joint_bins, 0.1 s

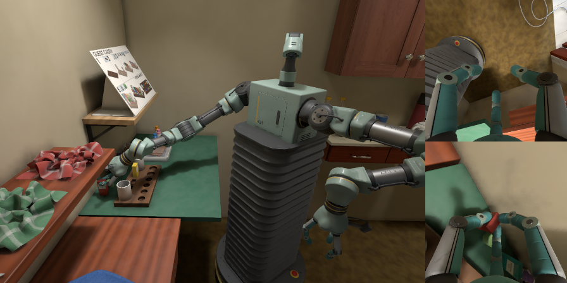R joints 52 24 -43 60 27 -74 137, 753 -355 884, 67 -36 -65, -12 -92 38, 17, tips 0 -18 146, 12 7 144, -15 10 147. L joints 25 97 -53 138 95 -79 -50, 245 417 904, 0 0 -100, 50 87 0, 60, tips 0 38 146, 33 -19 146, -33 -19 146. Torso joints 409. Base. Camera 857 648 1511, -52 -74 -43, -82 57 4

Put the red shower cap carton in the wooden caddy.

127 131 130 137 133 121 128 4 128 128 128 128 128 128 128 128 128 128 128 128 128 128 128 128 107 128 128 128 128 128 128 128 128 128 128 128 128 128
